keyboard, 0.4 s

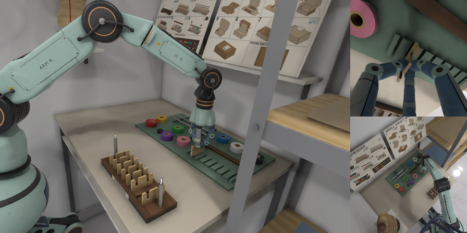R 121 387 697, 1 100 0, 65 -1 -76, 0, tips 0 -10 146, 6 5 145, -5 5 145. Base. Camera 450, 3 37 93, 100 -8 0

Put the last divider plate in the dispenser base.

> a51 r31 s70 e1 z18
